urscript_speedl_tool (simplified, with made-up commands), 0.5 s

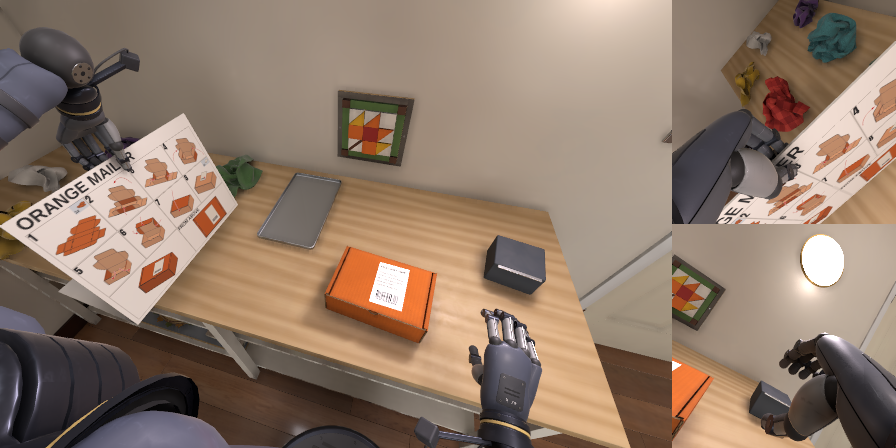R 264 496 190, 24 60 76, 26 -80 55, 60, tips 15 9 125, 21 84 125, 4 84 125, -12 84 122, -27 86 109. L -444 333 476, 15 99 -8, 87 -17 -46, 0, tips 17 -40 123, 21 -52 125, 3 -49 124, -12 -48 120, -27 -54 108. Base. Camera 659, 0 73 68, 100 0 0

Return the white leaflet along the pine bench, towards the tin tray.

right: speedl(in_tool([0.000, 0.000, 0.000, 0.00, 0.00, 0.00]), a=5)
right: rq_move(96)
right: set_thumb([0.000, 0.000, 0.000])
right: set_index([0.000, 0.000, 0.000])
right: set_middle([0.000, 0.000, 0.000])
right: set_ring([0.000, 0.000, 0.000])
right: set_little([0.000, 0.000, 0.000])
left: speedl(in_tool([0.007, 0.060, 0.006, 0.00, -0.12, 0.67]), a=5)
left: rq_move(254)
left: set_thumb([0.000, 0.000, 0.000])
left: set_index([0.000, 0.000, 0.000])
left: set_middle([0.000, 0.000, 0.000])
left: set_ring([0.000, 0.000, 0.000])
left: set_little([0.000, 0.000, 0.000])
set_base([0.000, 0.000, 0.000])
